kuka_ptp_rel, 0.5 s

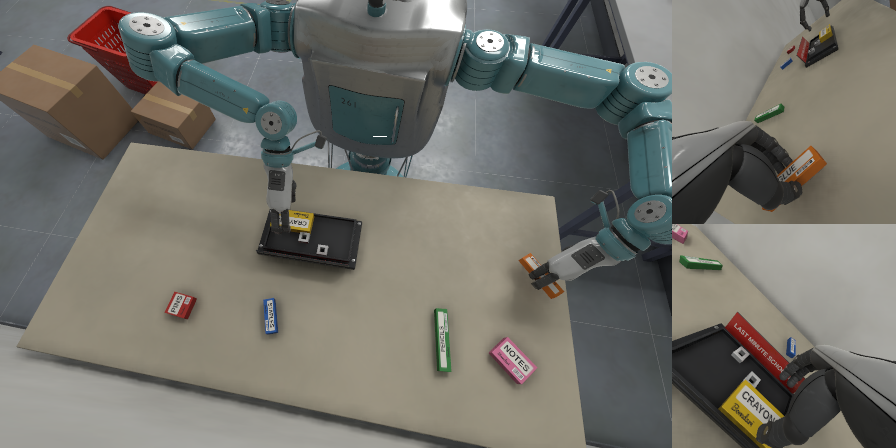R joints 124 35 -110 125 62 -71 89, 490 -94 86, 0 -1 -100, 99 15 0, 65, tips 15 7 124, 22 87 125, 4 87 125. L joints 95 91 -86 90 118 -63 -51, 458 493 55, 0 0 -100, -73 68 0, 20, tips 15 -28 124, 21 -63 126, 4 -64 126. Torso joints 224. Base. Camera 768 136 745, -39 -16 -91, -30 95 -4

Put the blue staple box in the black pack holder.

R: PTP_REL {A1 -3.69, A2 -6.66, A3 1.65, A4 -27.69, A5 10.43, A6 12.32, A7 -28.20}
R: GRIP(92.9)
R: SET_thumb({thumb_x 0.0, thumb_y -12.3, thumb_z 0.1})
R: SET_index({index_x -0.9, index_y 11.9, index_z 0.2})
R: SET_middle({middle_x 0.0, middle_y 12.5, middle_z 0.1})
L: PTP_REL {A1 1.32, A2 -0.32, A3 4.52, A4 24.74, A5 -21.37, A6 5.20, A7 43.01}
L: GRIP(5.2)
